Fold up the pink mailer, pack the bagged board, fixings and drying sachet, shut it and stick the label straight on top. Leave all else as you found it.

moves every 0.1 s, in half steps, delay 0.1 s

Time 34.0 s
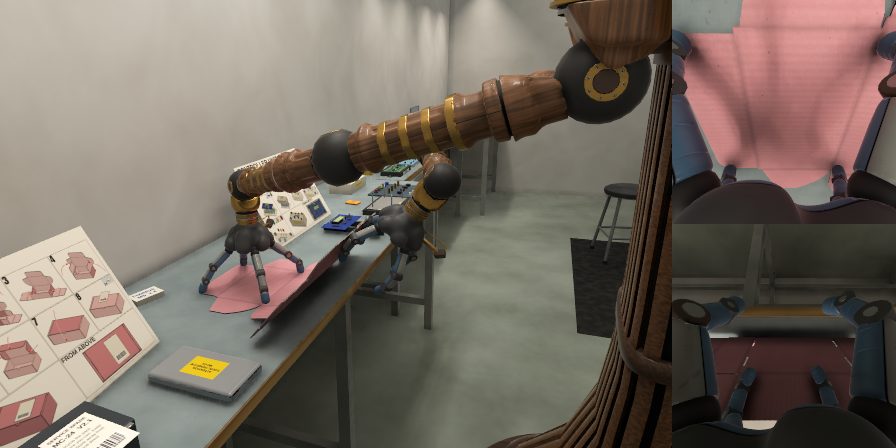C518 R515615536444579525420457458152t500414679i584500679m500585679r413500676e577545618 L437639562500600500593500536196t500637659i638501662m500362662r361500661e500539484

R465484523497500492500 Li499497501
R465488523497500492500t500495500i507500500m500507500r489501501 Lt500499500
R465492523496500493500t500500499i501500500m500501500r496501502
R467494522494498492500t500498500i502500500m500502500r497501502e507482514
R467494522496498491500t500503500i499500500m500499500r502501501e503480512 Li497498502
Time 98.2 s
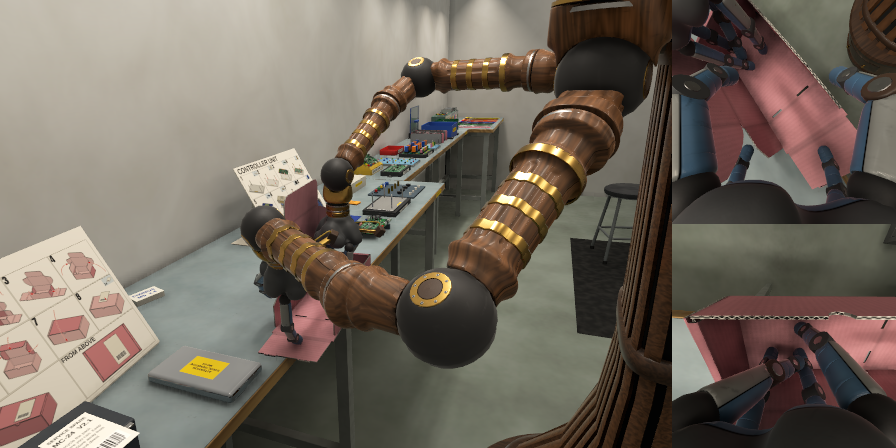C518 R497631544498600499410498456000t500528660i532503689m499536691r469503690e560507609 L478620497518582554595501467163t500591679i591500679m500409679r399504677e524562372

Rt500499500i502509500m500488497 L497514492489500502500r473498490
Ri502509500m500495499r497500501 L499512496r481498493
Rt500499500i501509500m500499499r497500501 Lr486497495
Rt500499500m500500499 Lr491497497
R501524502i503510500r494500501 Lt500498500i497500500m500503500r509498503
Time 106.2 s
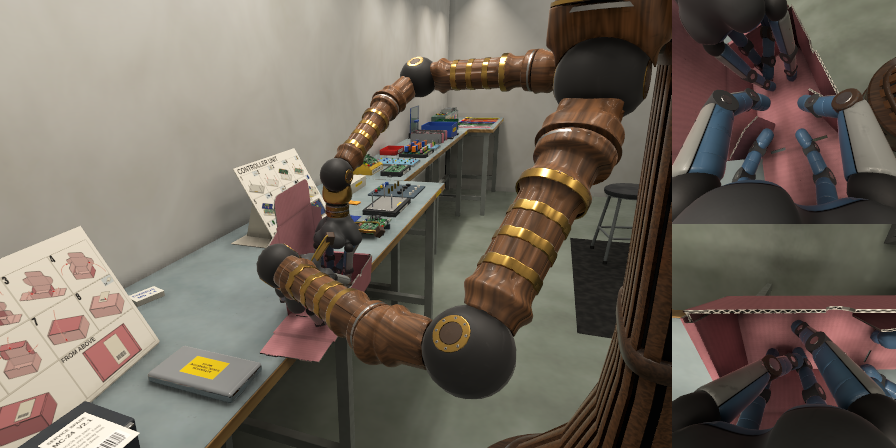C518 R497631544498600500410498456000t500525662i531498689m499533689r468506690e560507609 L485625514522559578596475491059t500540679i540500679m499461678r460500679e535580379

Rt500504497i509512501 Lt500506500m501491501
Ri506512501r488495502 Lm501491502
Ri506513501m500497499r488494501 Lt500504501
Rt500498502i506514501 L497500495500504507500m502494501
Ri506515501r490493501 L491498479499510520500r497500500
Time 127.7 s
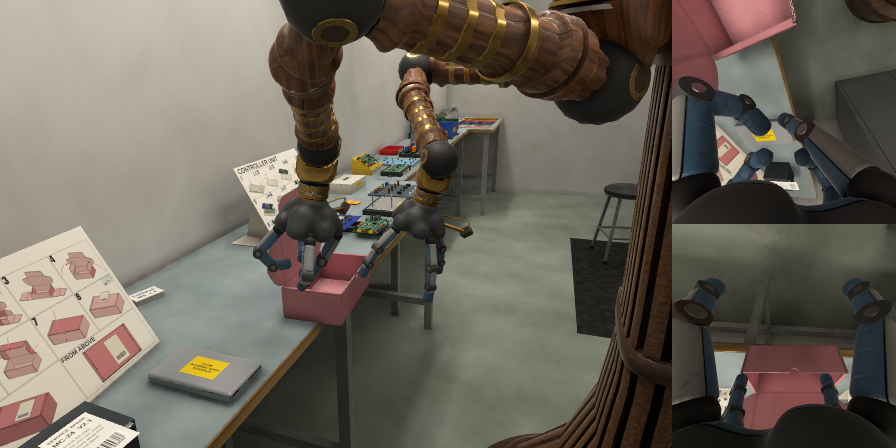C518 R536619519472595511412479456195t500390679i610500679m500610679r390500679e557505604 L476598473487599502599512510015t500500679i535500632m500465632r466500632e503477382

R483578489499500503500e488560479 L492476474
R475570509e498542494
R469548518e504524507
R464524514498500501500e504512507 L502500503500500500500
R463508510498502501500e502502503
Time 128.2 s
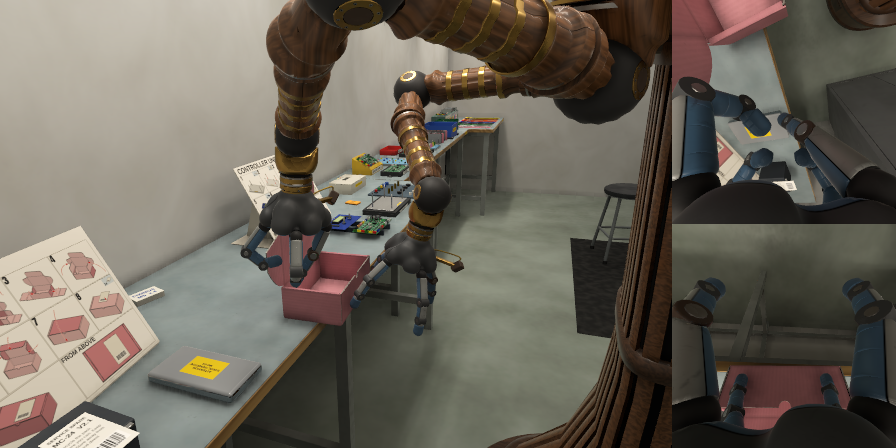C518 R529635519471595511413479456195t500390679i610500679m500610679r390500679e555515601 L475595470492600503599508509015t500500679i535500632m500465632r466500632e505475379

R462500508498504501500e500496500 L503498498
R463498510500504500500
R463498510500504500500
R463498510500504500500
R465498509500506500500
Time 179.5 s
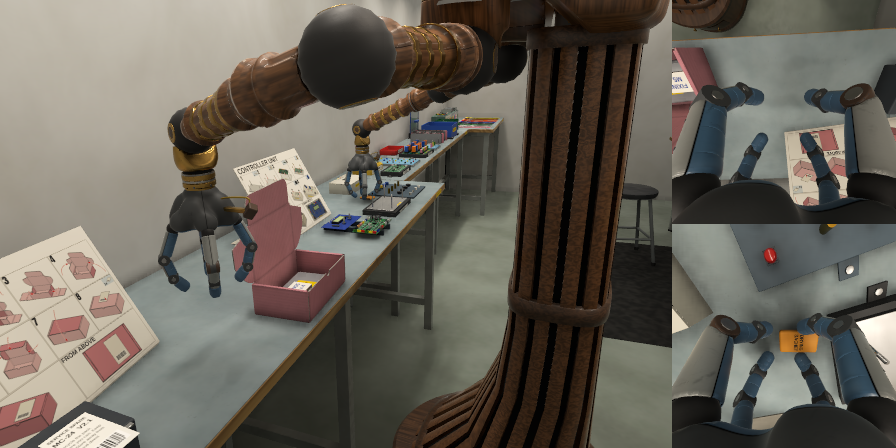C518 R527631771500600500504500400055t500465679i539500680m500539680r464500679e598518706 L435592469500600500531500405085t500552679i552500679m500448679r448500679e503496393

Rm503495498
R502492499i494503498
R502460499m503494498
R502426499i493503497m503494498e515454509
R503408498e517442511
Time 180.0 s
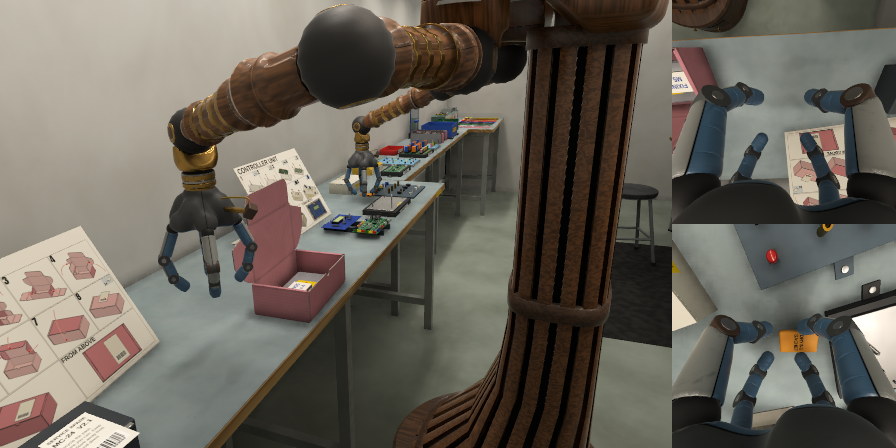C518 R527623771500600500504500400054t500465679i538500680m500538680r464500679e601513707 L435592469501600500531500405085t500552679i552500679m500448679r448500679e503496393

R503408498i493503497m503493497e514446507
R502408496i493503497e509446506
R499414488i493503497m504493497e514450503
R497432459498498501500m504493497e528452503
R496456426498496501500i493504497m505493497e537458502
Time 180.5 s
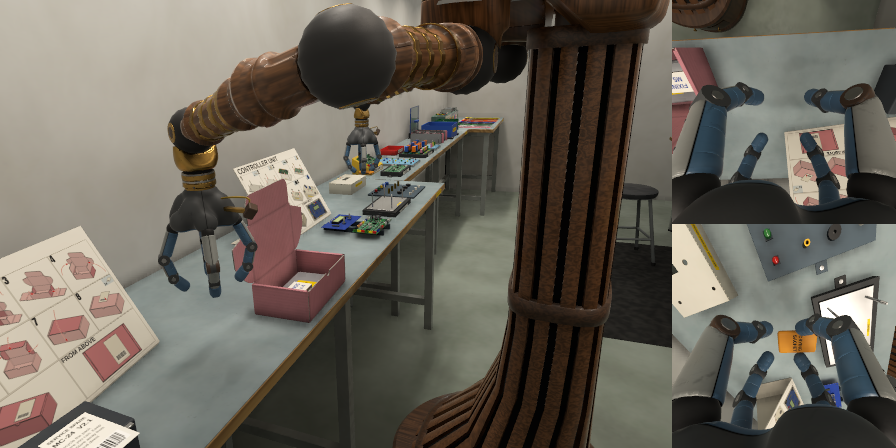C518 R527600767500600500505500400053t500465679i536499679m499537679r464500679e609497709 L435592469501600500531500405085t500552679i552500679m500448679r448500679e503496393

R495476405501496502500i493505497e540460500
R495494395501496502500m505493497e535470498
R493500392499494503500e525474498
R493500392i493506498m506492498e518480498
R494498393498496501500e511482498
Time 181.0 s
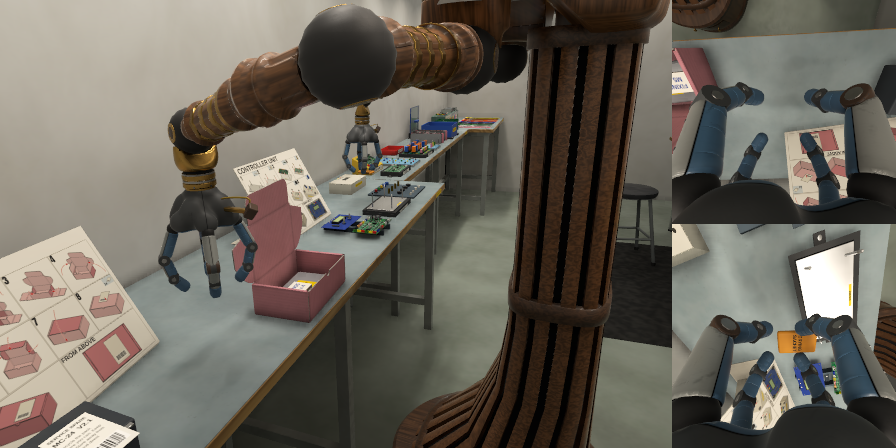C518 R525597739498600502509502400053t500465679i536498679m499537679r464500679e619486709 L435592469501600500531500405085t500552679i552500679m500448679r448500679e503496393

R493500392498494501500e506486498
R494500393499494503500i492507497m506492497e499484498
R494500393499496503500e494488499
R493500392498496501500e490490499
R493498395498494501500i491507497m507492497e483490499
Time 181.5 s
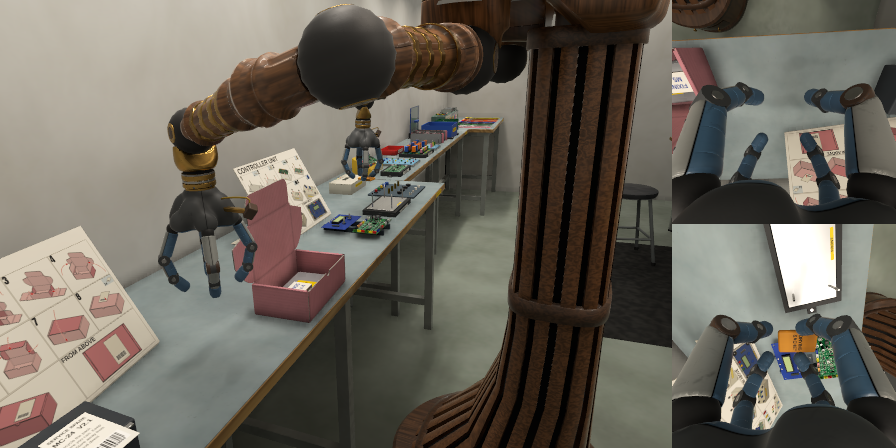C518 R523597709496600503513503401052t500465679i537499679m499537679r464500679e620481708 L435592469501600500531500405085t500552679i552500679m500448679r448500679e503496393

R493498395499494503500e476494499
R492500393499496503500m507491496e474496500
R494500393499496503500i490507496e467502500
R494498393500494500500e462502501
R494498393500494500500e455504501
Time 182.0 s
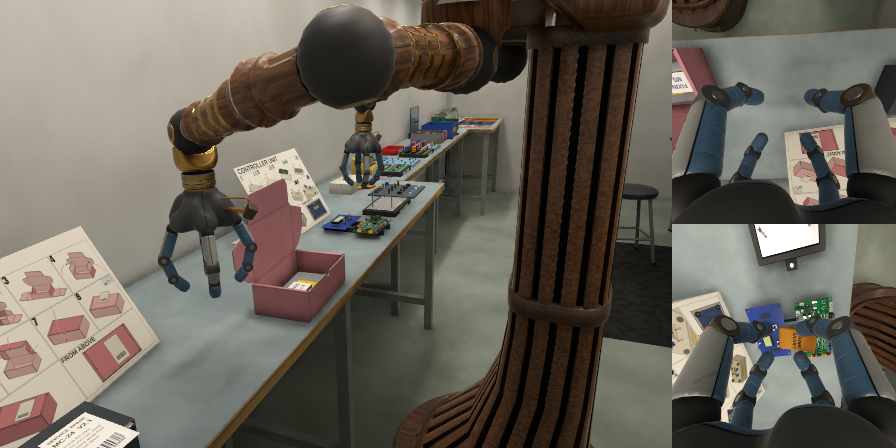C518 R521597683494600504517505402052t500465679i536500679m500536679r464500679e615479708 L435592469501600500531500405085t500552679i552500679m500448679r448500679e503496393

R494500393499496503500e451508499
R493500395499496503500e447510499
R494500393499494503500e437516496
R495498395e430520491
R495500395501496502500i491505496e424522490
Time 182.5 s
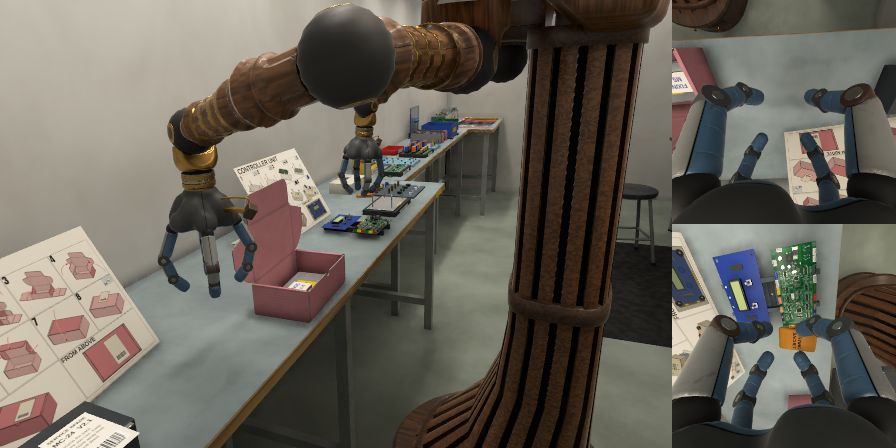C518 R518597650492600504522506403052t500465679i536500679m500536679r464500679e597482707 L435593469501600500531500405085t500552679i552500679m500448679r448500679e503496393

R494500393501494502500e417522487
R494498393499494503500e412526479
R495500395e409530474
R494500396501496502500e403530469
R493500395501494502500i491506496e398528462
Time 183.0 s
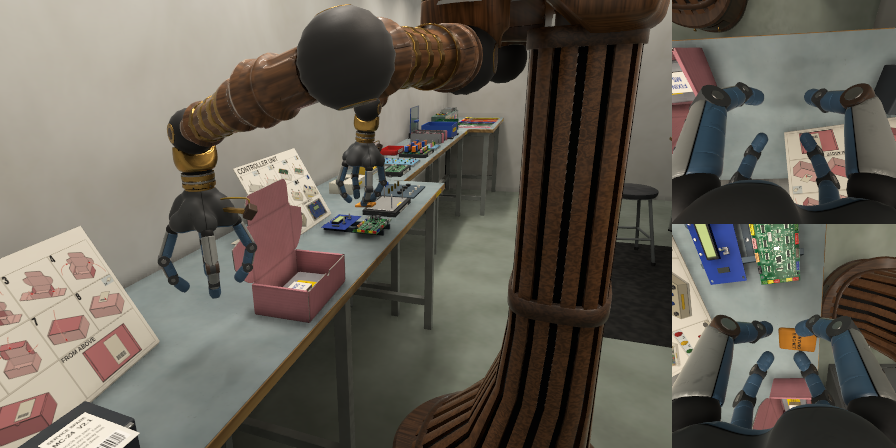C518 R516597621490599506526508404052t500465679i536500679m500536679r464500679e572489701 L435593469501600500531500405085t500552679i552500679m500448679r448500679e503496393

R493500395499494503500
R487500396499494503500
R479502399501494502500
R471506402e398528426
R462510406499496503500e409526424
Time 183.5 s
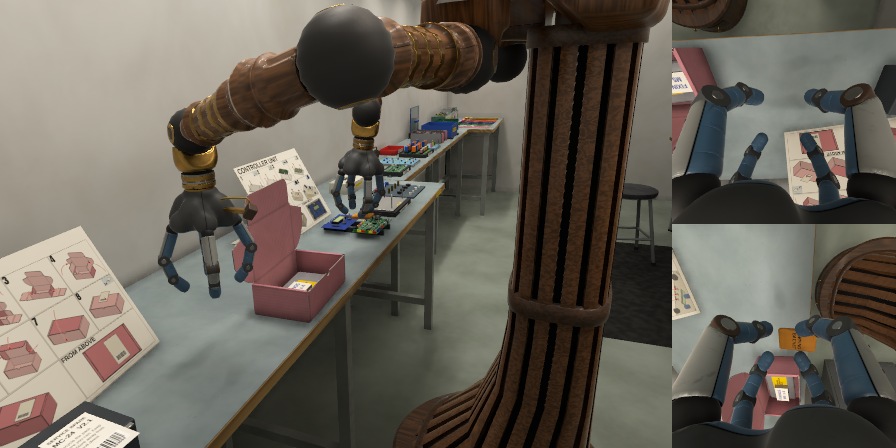C518 R510598592488599506530510405052t500465679i535500679m500536679r464500679e543497684 L435593469501600500531500405085t500552679i552500679m500448679r448500679e503496393

R452510409499494503500e417522421
R447510413499494503500i492506496
R444514415499494503500
R442512416
R440512417501496504500e443516418
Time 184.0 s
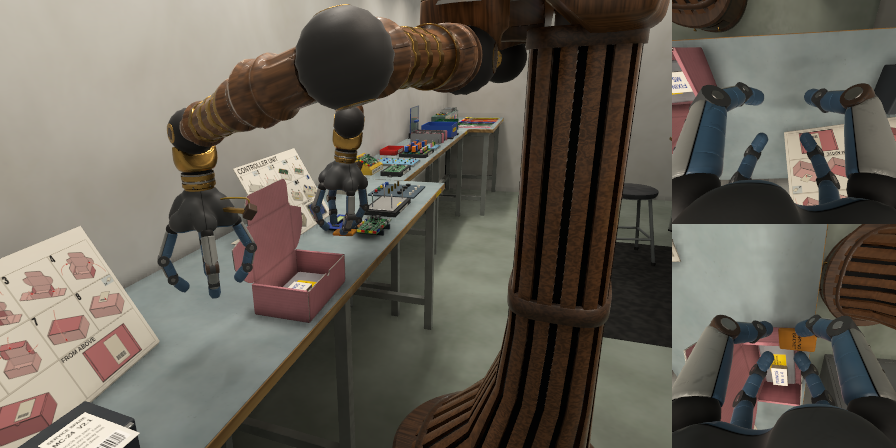C518 R495602567487599506535511407052t500465679i536500678m500536679r464500679e522504661 L435592469501600500531500405085t500552679i552500679m500448679r448500679e503495393

R440512417501494504500i492506497e448516414
R442512416501494504500e454514415
R447512423501496504500e462514420
R467506454
R491500487
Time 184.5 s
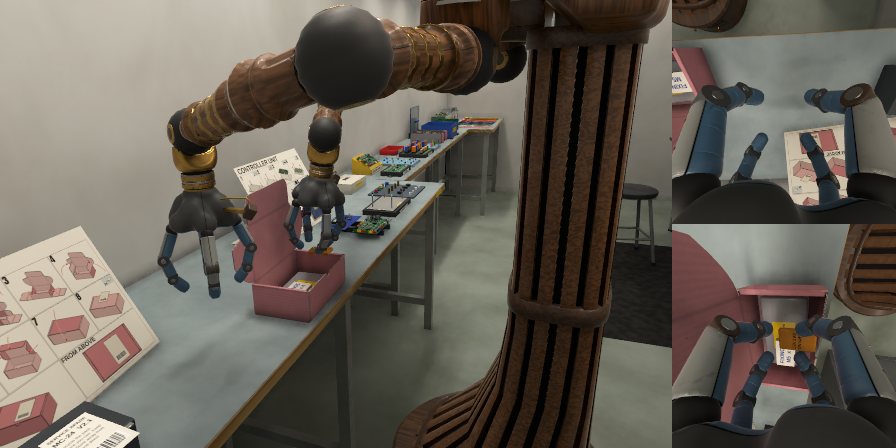C518 R480605546485599508538513408052t500465679i536500678m500536679r464500679e511507640 L435593468501600500531500405085t500552679i552500679m500448679r448500679e503495393

hold
Ri492506497
hold
hold
R501500502
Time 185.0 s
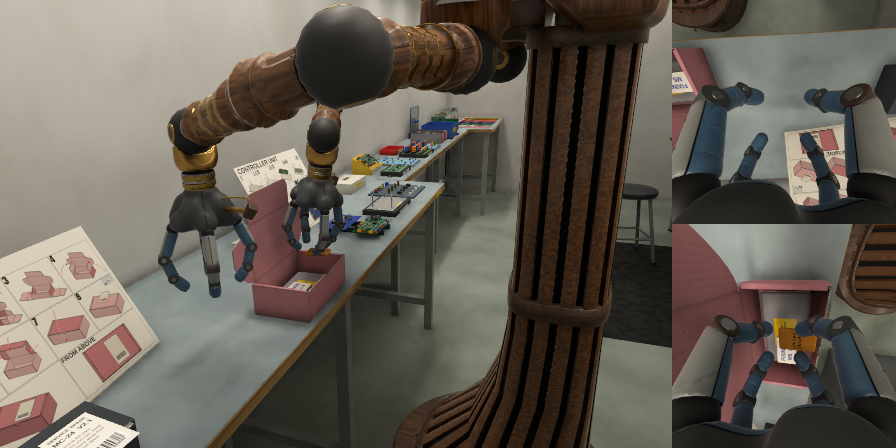C518 R480605547484598507538513408052t500465679i536500679m500536679r464500679e511507640 L435592469501600500531500405085t500552679i552500679m500448679r448500679e503495393

hold
Ri492506498
hold
R501498502
hold
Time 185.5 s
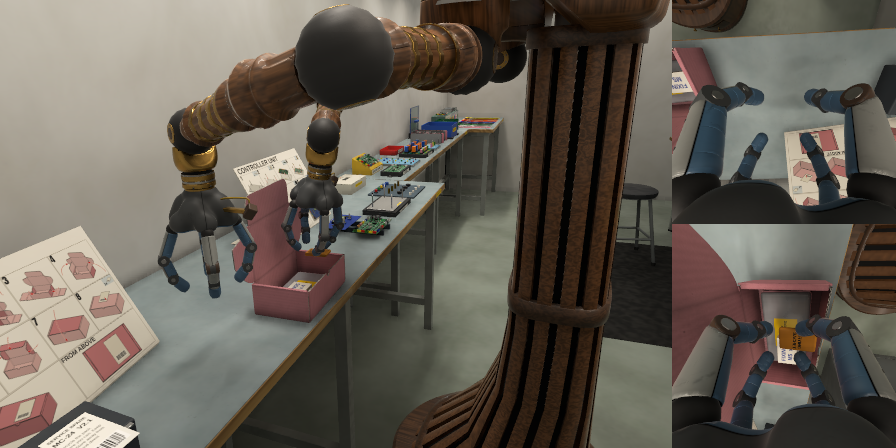C518 R480605547484598507538513408052t500465679i536500680m500536679r464500679e511507640 L435592469501600500531500405085t500552679i552500679m500448679r448500679e503495393

hold
Ri491506496
R499512503
R490536507499498498500
R487548509498498497500
R490546507
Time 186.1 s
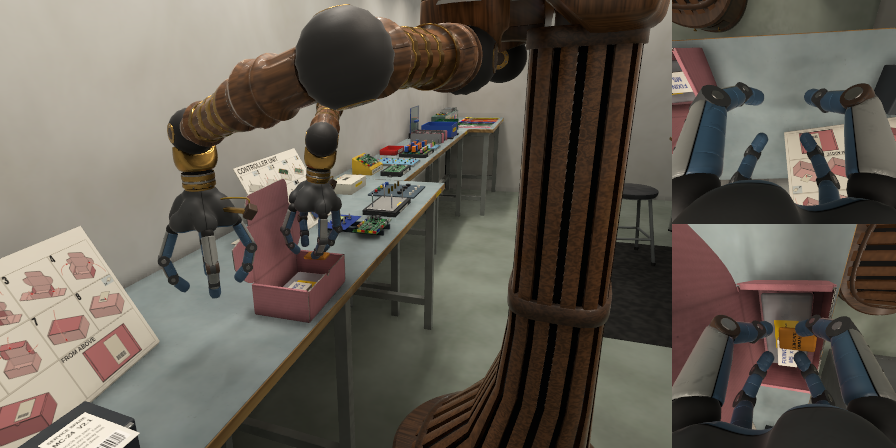C518 R478611548485599506539512409052t500465679i536500679m500536679r464500679e512512640 L435592468501600500531500405085t500552679i552500679m500448679r448500679e503495393

R496540505499500498500e500522493
R499534503e500518493
R503530501499500498500i492506496e501520494
R503530501499500498500e502520496
R500530500499500498500e502520496
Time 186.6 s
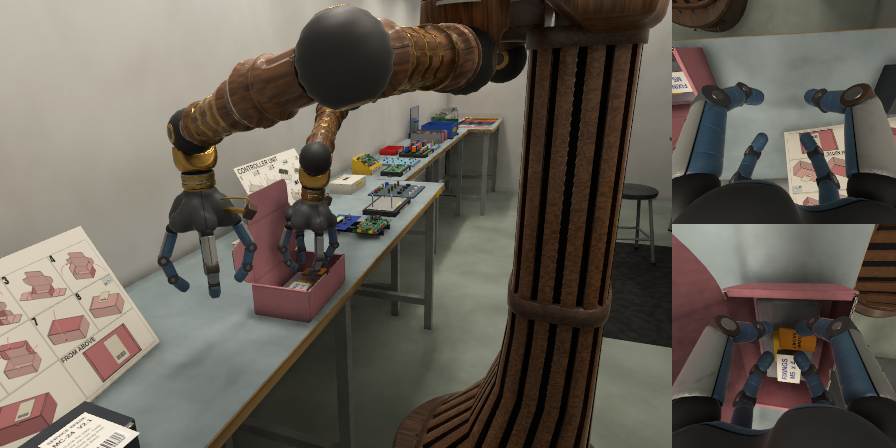C518 R477620548487599506539510408052t500465679i536500679m500536679r464500679e512516639 L435592468500600500531500405085t500552679i552500679m500448679r448500679e503495393

R500530500499500498500i491506496e502522492
R503524501e501516494
R503510501
hold
hold
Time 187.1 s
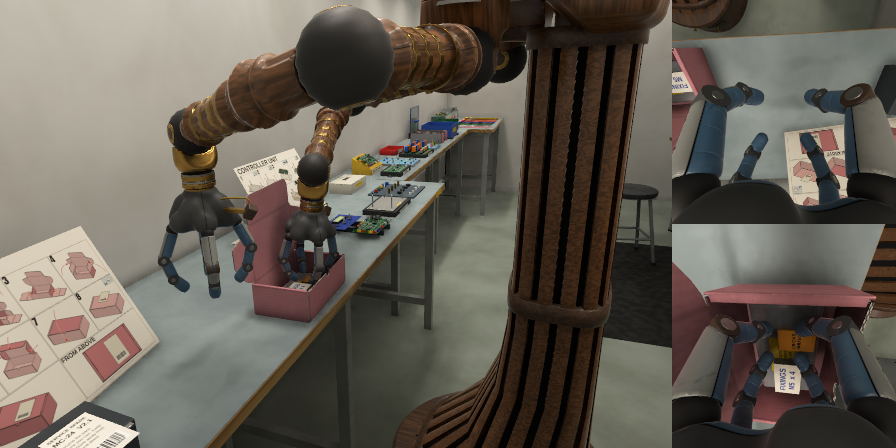C518 R476627548489599505539509408051t500465679i535499678m499535678r464500679e513520638 L435592469500600500531500405085t500552679i552500679m500448679r448500679e503496393

Ri493507497
R503498501500500500500m507493498
hold
Ri493507497
hold
R503498501500500500500m507494498
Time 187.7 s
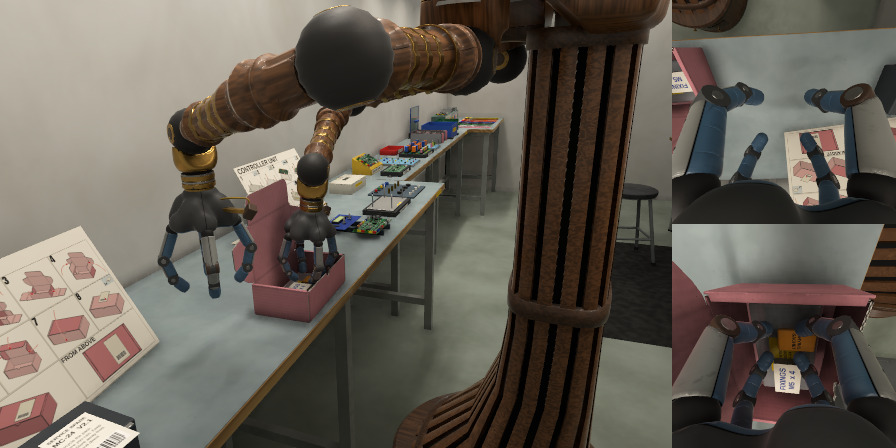C518 R476627548489599504539508408051t500465679i535499678m499535679r464500679e513520639 L435593469501600500531500405085t500552679i552500679m500448679r448500679e503496393

Rm508494498
Ri493508498
hold
hold
Rt500494500i498507498m507500498r495500501
Rt500489500i505507498m507507498r489500500
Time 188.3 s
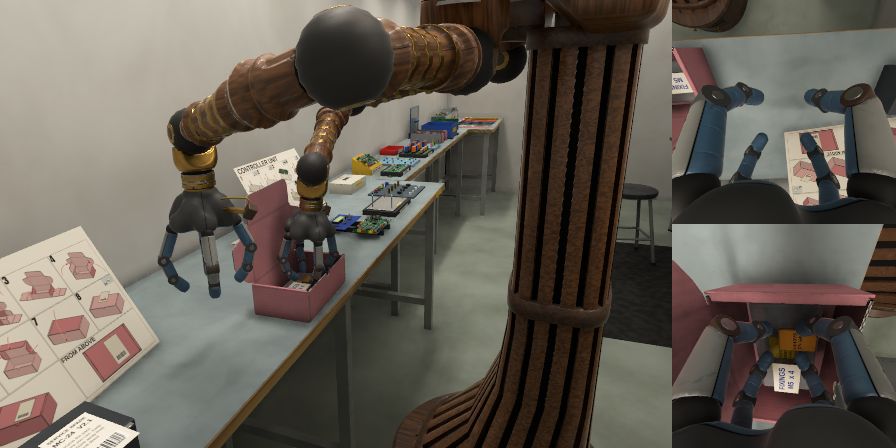C518 R476626548489599504539508408053t500463679i536501679m500536679r463500679e513520639 L435592469501600500531500405085t500552679i552500679m500448679r448500679e503496393

Rt500489500i508507498m507510498r489500500
Ri509504498m505509498
Ri508502499m502507499
Ri506499500m501506500
Ri503495502m495502502
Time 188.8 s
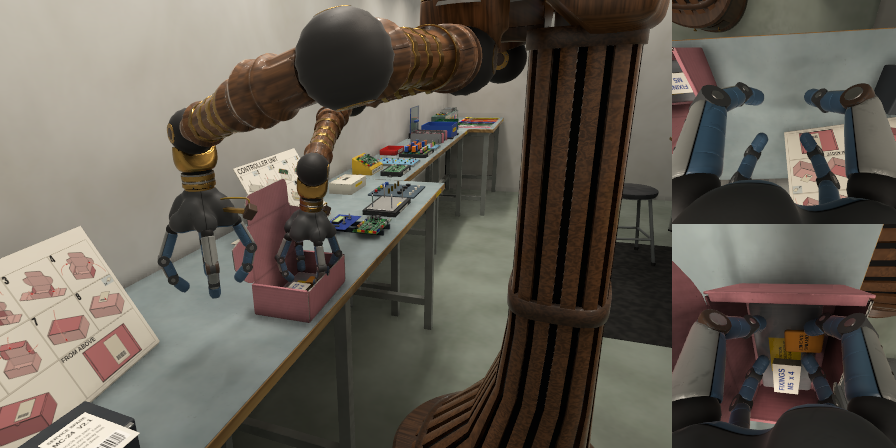C518 R476627548489599504539508408075t500453679i547507677m507547677r453500679e513520638 L435593469501600500531500405085t500552679i552500679m500448679r448500679e503496393

Ri500494502m494500502
Rm494499502
hold
Rm499499500
R504488502499500503500
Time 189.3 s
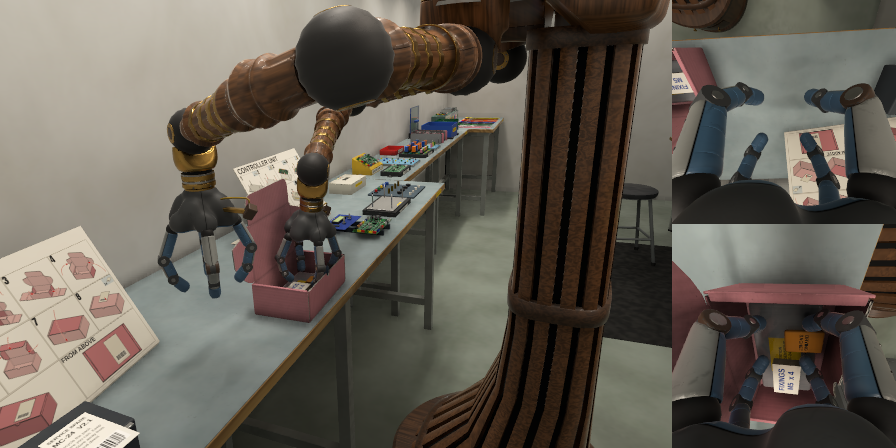C518 R476627548489599505539508408076t500453679i548501679m500548679r453500679e513520638 L435592469501600500531500405085t500552679i552500679m500448679r448500679e503496393

R506466501
R509448499501500502500
R513440498501500502500
R520436494501500502500e494462502
R528430491e494458502
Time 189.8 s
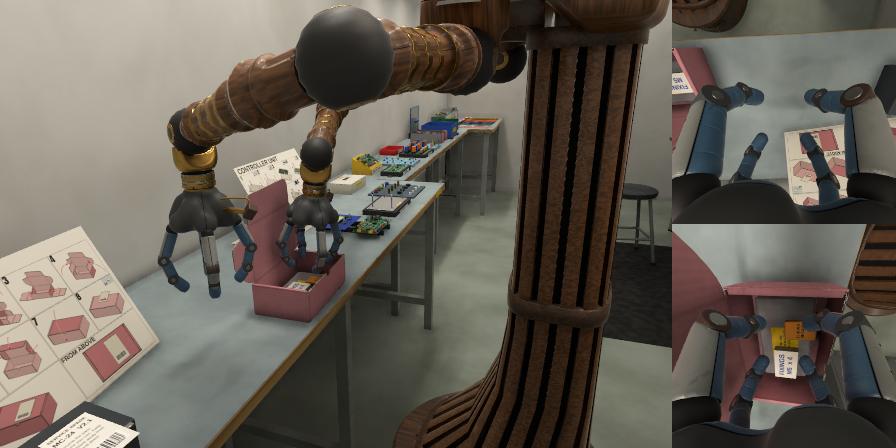C518 R479613547487599505539510408076t500453679i548501679m500548679r453500679e512513641 L435593469501600500531500405085t500552679i552500679m500448679r448500679e503496393

R525444491e495472496
R514474496e497488495
hold
hold
hold
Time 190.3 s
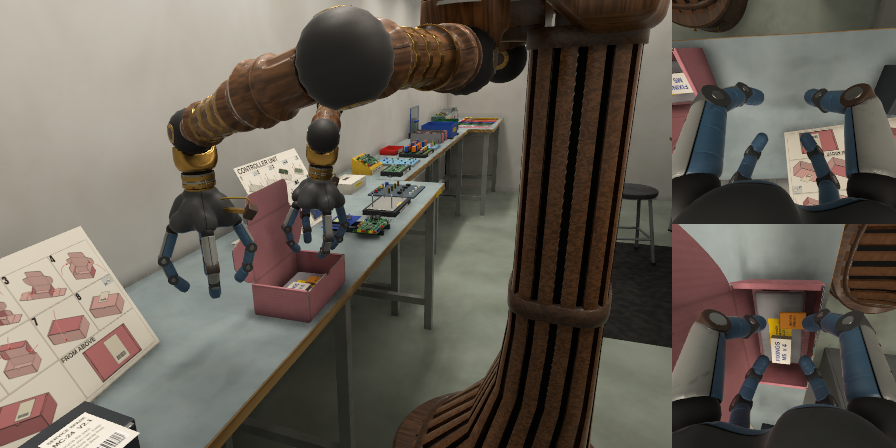C518 R482606546487599505539510408076t500453679i548501679m500548679r453500679e512508641 L435593469501600500531500405085t500552679i552500679m500448679r448500679e503496393

R504494502 L503492501
R504480502e499484498 L503480501e497486502
R503464501e499470498 L504464499e497472502
R503454501e499462498 L503452501e498464501
R504460502e499466498 L504458502e496466501
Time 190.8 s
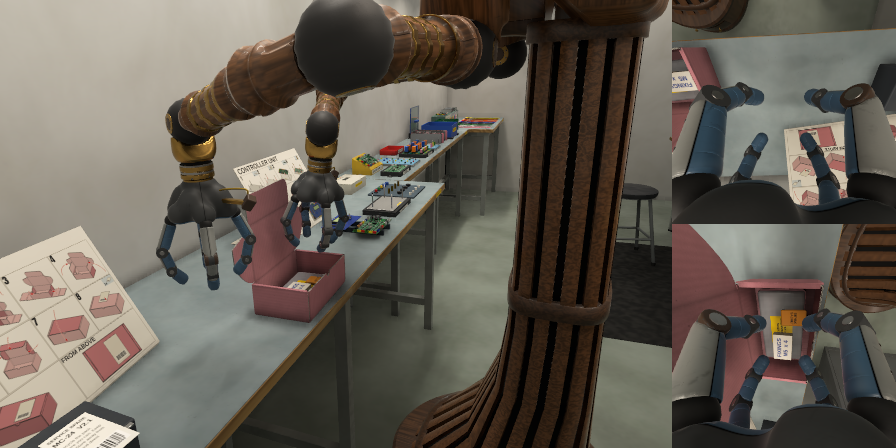C518 R482599546487599505539510408076t500453679i548501679m500548679r453500679e512502641 L435586468500600500531500405085t500552679i552500679m500448679r448500679e503489393

R503468501e499470496 L503466501e495470503
R503480501e498476494 L503478501e492476503
R503492501
hold
hold
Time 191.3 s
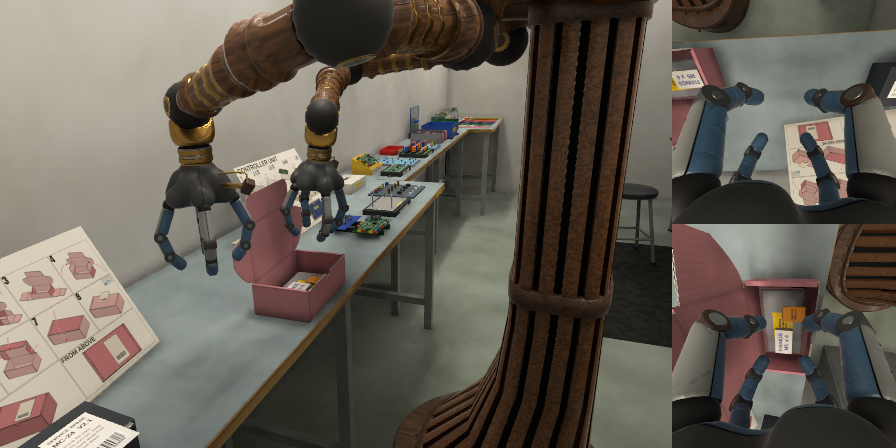C518 R482595546487599505539510408076t500453679i548501679m500548679r453500679e512497641 L435581468501600500531500405085t500552679i552500679m500448679r448500679e503484393

hold
L503496501
B498502501
B491507502
B481515504
B471522507
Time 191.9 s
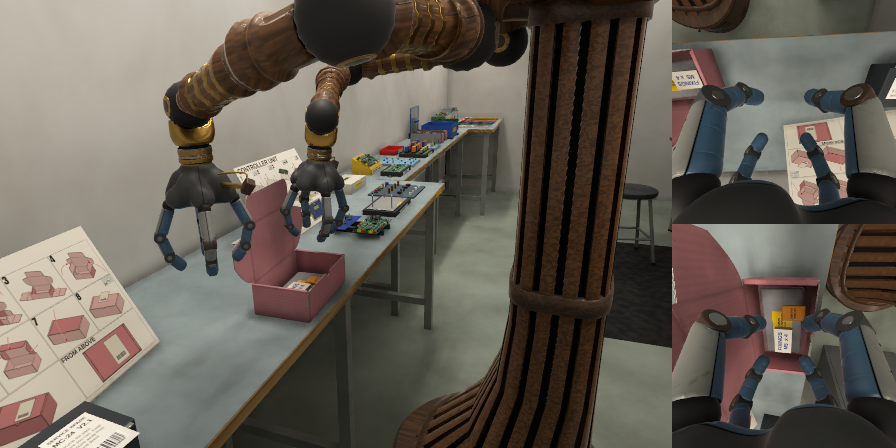C518 R482595545487599505539509409076t500453679i548501679m500548679r453500679e512497639 L436581467501600500532499405085t500552679i552500679m500448679r448500679e504484391

B463528509
B456533510
B452536511
B451537512
B451537512
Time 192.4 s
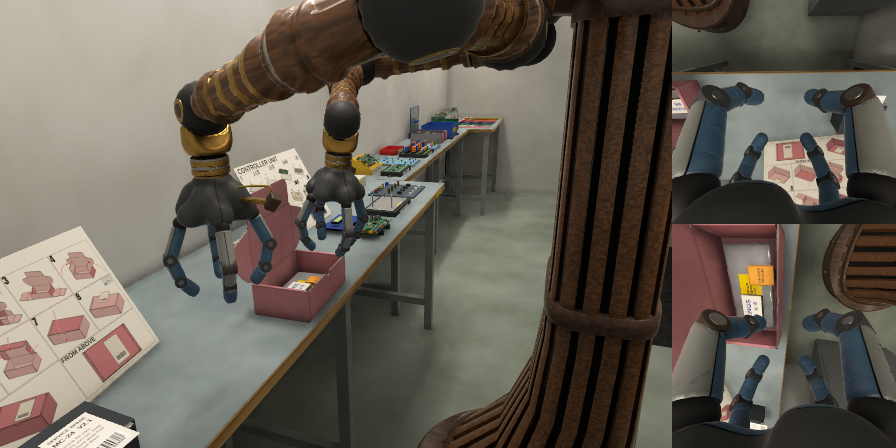C518 R494594515487599505543510410076t500452679i548501679m500548679r453500679e520497611 L451581436501600500535500406085t500552679i552500679m500448679r448500679e521484364

B454535511
B458532510
B464527509
B472521507
B481514505
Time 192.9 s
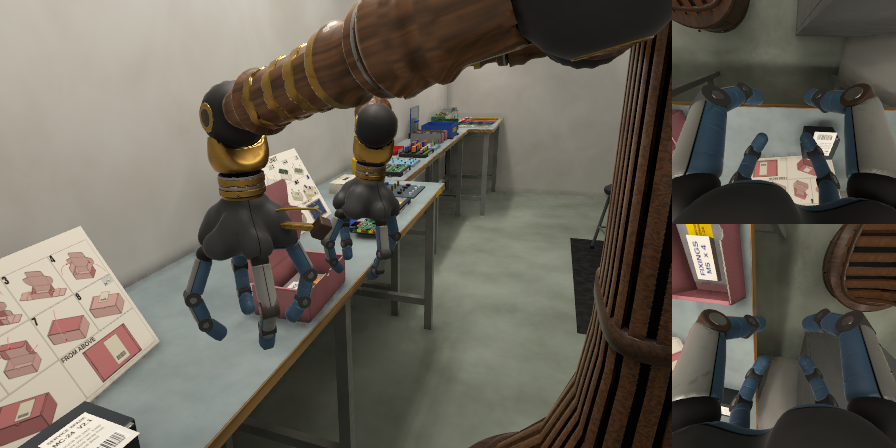C518 R510594482487599504546510412076t500452679i548501679m500548679r453500679e532497578 L470581400500600500539500408085t500552679i552500679m500448679r448500679e544484330

B491507502
hold
hold
hold
hold
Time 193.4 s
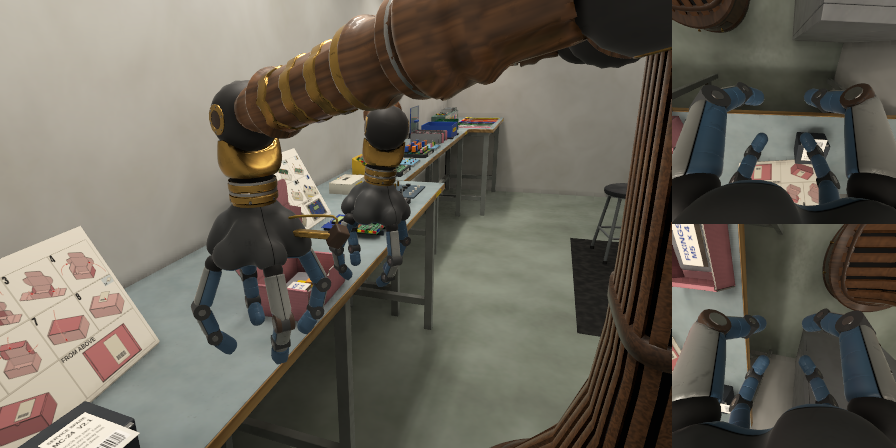C518 R511595479487599504547510412076t500452679i548501679m500548679r453500679e533497575 L472581397501600500539500408085t500552679i552500679m500448679r448500679e545484327

hold
hold
hold
hold
R496478541496500501500t500502500m500499500r501500500 L490496535504514502500t500498500i498500500m500501500r502500500
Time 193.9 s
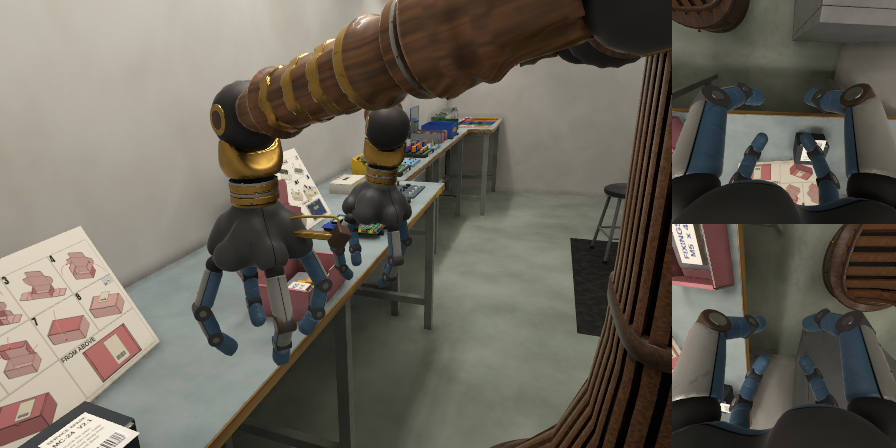C518 R512594477487599504547510412076t500452679i548501679m500548679r453500679e533497575 L473581396500600500540500408085t500552679i552500679m500448679r448500679e546484327

R493456577490500499500t500503499i498499499m500497499r503500499 L480496568509528503500t500497499i496500499m500503499r504500499
R492446594487500499500t500504499i495499499m500495499r505500499e548470612 L476494583512534504500t500493498i491500498m500509498r509500498
R494448593487500499500t500505500i496500500m500496500r504500500e553470606 L475494581512534504500t500495500i496500500m500504500r505500500
R494448588488500501500i497500501m500497501r504500501e558472598 L476494576513532506500i497500501m500503501
R492450587490502499500t500504501i497500501m500497501r503500501 L477496575513532506500t500499500i499500500m500501500r501500500
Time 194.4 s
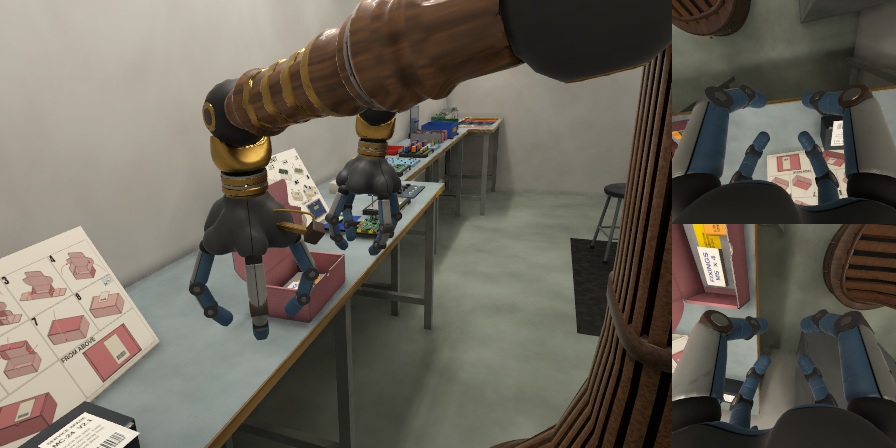C518 R510583498487599494547501412067t500458679i544500678m500544678r457500678e547490603 L466580415499600509513510401073t500546678i545500678m500454678r455500678e535490333

R490448586490502499500t500504500i496500500m500496500r504500500 L475494574512532504500t500495498i491500498m500508498r508500498e451522535
R489450589487500499500t500505500i495500500m500495500r505500500 L474496577512532504500t500495500i496500500m500504500r504500500e449520539
R487456593487500499500t500504500i495500500m500495500r505500500 L476496580513532506500t500497501r503500501e453524538
R481462594488500501500t500505500i495500500m500495500r505500500 L478496579513534506500t500498501i498500501m500502501r502500501e454524540
R475468593490500499500i495500500m500495500r505500500 L476494576513534506500t500501500i500499500m500500501r500500501
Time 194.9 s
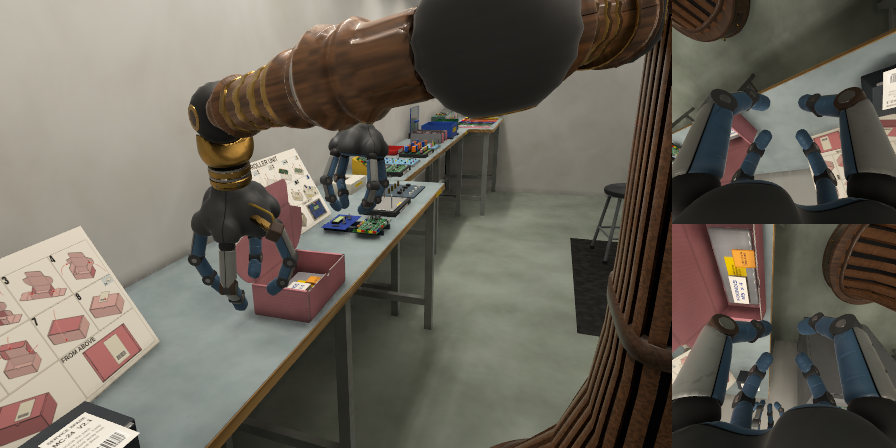C518 R506571520487598484546492412056t500463679i539500679m500539679r462500679e563486622 L459580434500598520485520403064t500541679i541500678m500458678r459500678e525494340

R470476592490500499500t500504500i495500500m500495500r505500500 L474494577513532506500t500496498i494500498m500505498r505500498
R464486594488502501500t500501500i498500500m500499500r501500500 L474496577511532505500t500498500i498500500m500501500r502500500
R458492592488502501500t500504498i496500498m500495498r505500498e546520530 L475496579512532504500t500496500i497500500m500504500r505500500
R457496591487500499500t500502500i498500500m500498500r503500500e536522522 L475496579513532506500t500498501i498500501e456522553
R454498590488500501500t500502499i498500499m500498499r503500499e529526515 L476496576513532506500t500496501i497500501m500503501r504500501e455520559
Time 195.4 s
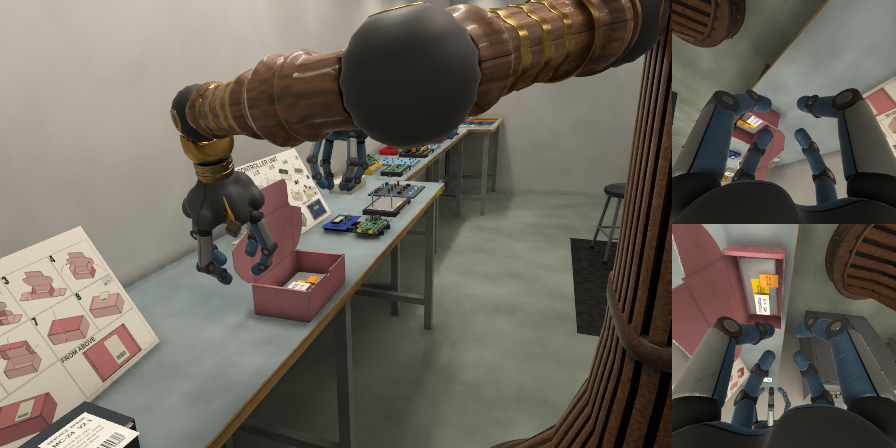C518 R495565548488595473546481413044t500469678i533500678m500533678r468500678e583490637 L451579458506595532451530418057t500538678i537500678m500461678r463500679e510502356

R454500590488502501500t500502500i497500499m500497499r503500499e521528510 L476494576513532506500t500496500i496500500m500504500r504500500e455522563
R456500589490502499500t500503501i497500501m500497501r503500501e513530506 L477496578512532504500t500495500i495500500m500505500r505500500e458526566
R455500592491500501500r503500501e506528501 L475496579511532505500t500495500i495500500m500505500e456522572
R454504590489500502500t500503501i498500501m500497501r503500501e498528497 L472494578512532507500t500495500i495500500m500505500r505500500e459518575
R455514587488502501500t500501499m500499499r502500499e492532491 L474496577513532506500t500496500i496500500m500505500e463518575
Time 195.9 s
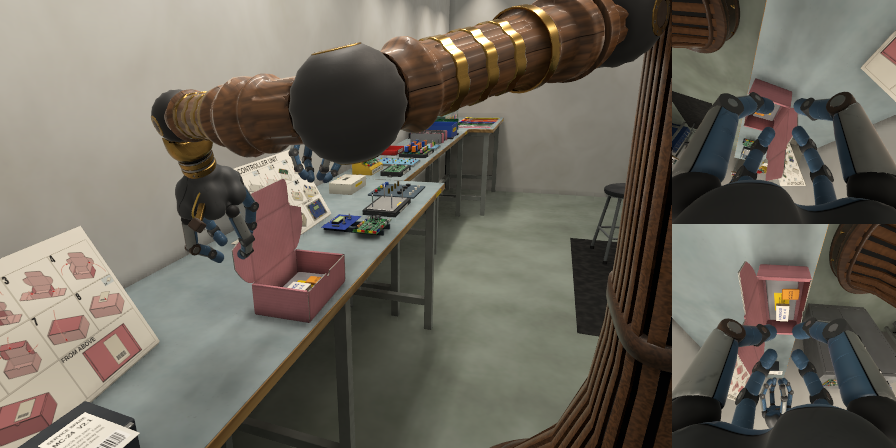C518 R481565572488592462546471416037t500472679i530500679m500529679r472500679e587497639 L443578480514591539427536442045t500531679i531500679m500467679r469500679e499507373

R458526581488502501500t500504498i495500498m500495498r505500498e483538485 L477496578513532506500t500499499i498500499m500502499r503500499
R466550568488500501500t500501500i497500500m500498500r501500500e481544482 L475496579512532504500t500495498i493500497m500507497r508500497
R475566553491500501500t500500501 L475494571512528504500t500497500i497500500m500504500r503500500
R488546529496502501500 L488498544508516504500t500498500i497500499m500504499r504500499
R498514508 Lt500496498i493500497m500507497r507500497
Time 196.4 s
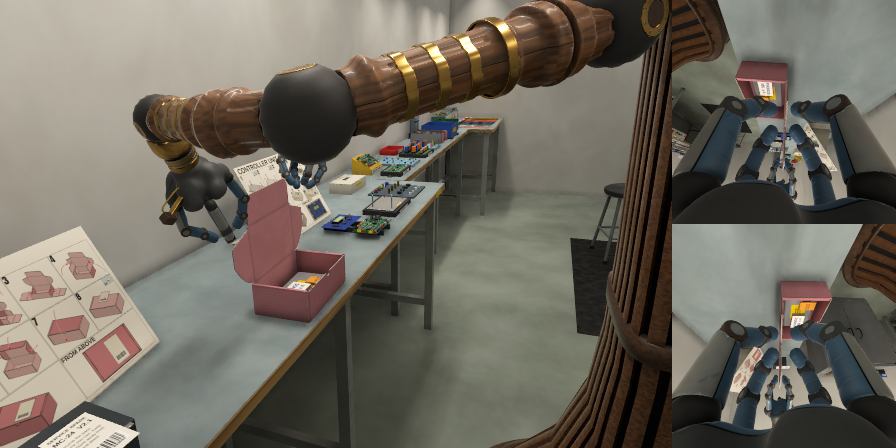C518 R471577591488587452546461420032t500474679i526500679m500526679r475500679e584508635 L436577501523587544413539470033t500526678i525500678m500474678r475500678e491510393

L504496495501500502500t500501501i502500501m500498501r499500501
Lt500498499i498500499m500503499r503500499
R502498496 Lt500496499i494500498m500506498r506500498
Lt500501501i502500501m500498501r498500501
Lt500499500i498500500m500502500r502500499
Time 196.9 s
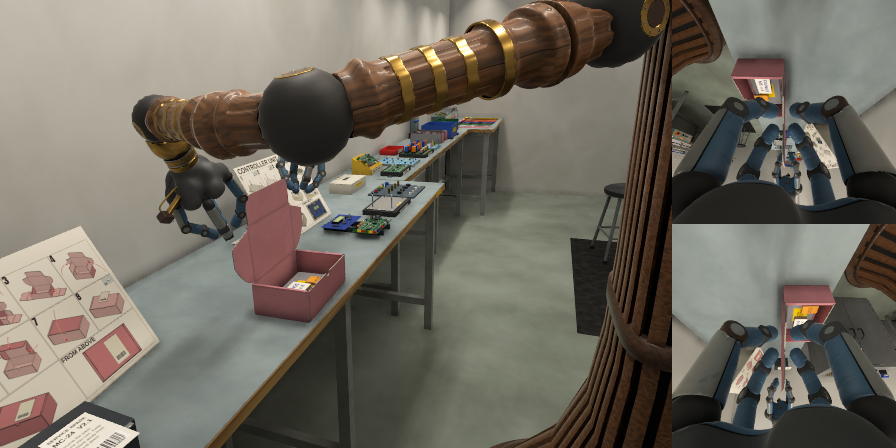C518 R471577591488587452545462419033t500474679i526500679m500526679r475500679e584508635 L436577501523587545412538470024t500522677i521500676m500479676r481500676e491511393

L503498501t500503502i506500503m500495503r493500503
R501498497
Lt500502501
hold
hold
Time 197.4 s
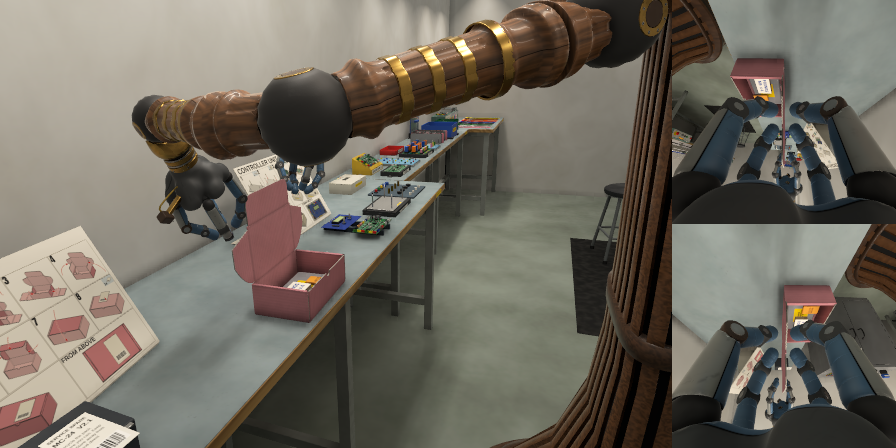C518 R471578591488587452545462419033t500474679i526500679m500526679r475500679e584508635 L436577501523587544412538470030t500525679i525500678m500475678r475500679e491511392

hold
Le499510513
Le502532518
Le506546520
Le507548522
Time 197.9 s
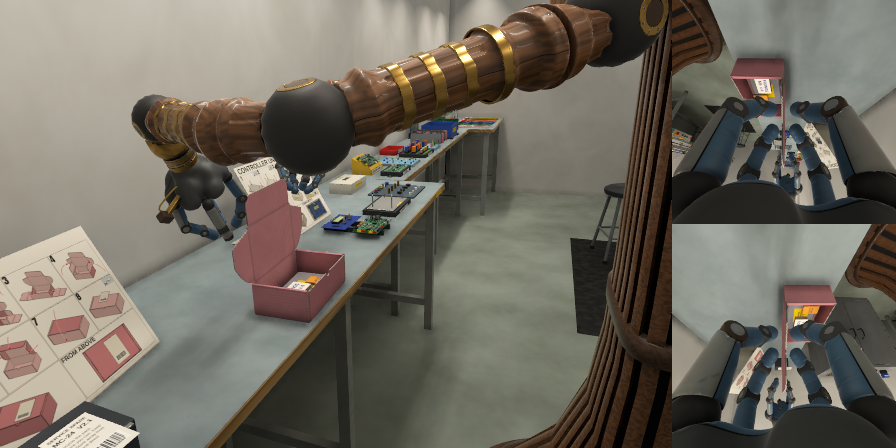C518 R471578591488587452545462419033t500474679i526500679m500526679r475500679e584508635 L436577501523587545412538470031t500526679i526500678m500475679r475500679e492516393

Le507546524
L503498501e508546526
Le507542529
hold
hold
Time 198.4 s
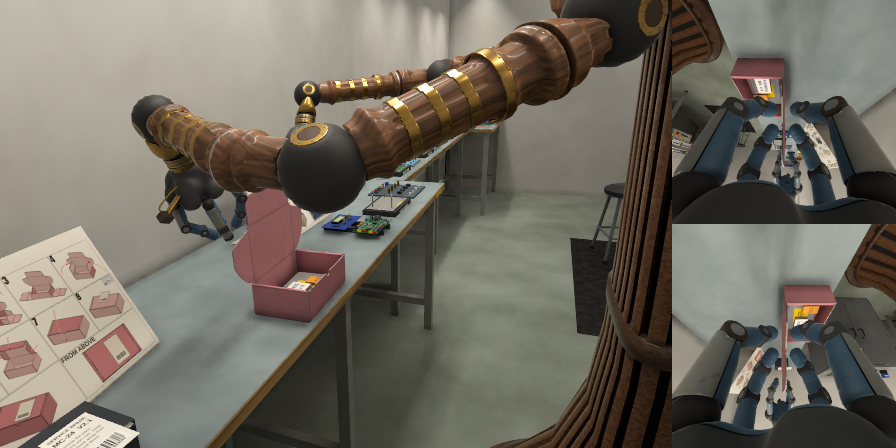C518 R471578591488587452545462419033t500474679i526500679m500526679r475500679e584508635 L436577501523587545413538470031t500526679i526500678m500475679r475500679e495527397

hold
hold
R503498498e494520492
Re494538487
Re493548483 L502498499
R502498499e491548479
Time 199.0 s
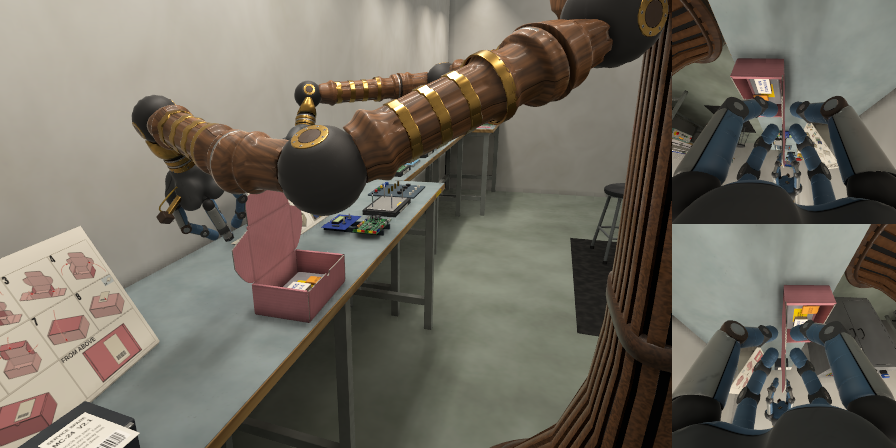C518 R471578591488587452545462419033t500474679i526500679m500526679r475500679e584514634 L436577501523587544412538470031t500526679i526500678m500475679r475500679e495527397

Re492552477
Re491550475
Re490548473
Re488540474
hold
